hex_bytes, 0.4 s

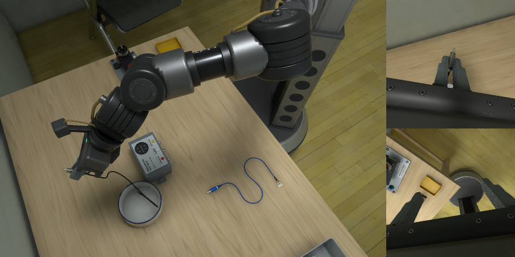R -144 621 989, 0 100 0, 20 0 98, 110. L -251 627 255, -60 76 -24, -9 24 97, 10. Camera 871, 0 87 50, 100 0 0

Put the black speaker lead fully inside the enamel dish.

80080080080080080000059C819B207D0848A17FFA
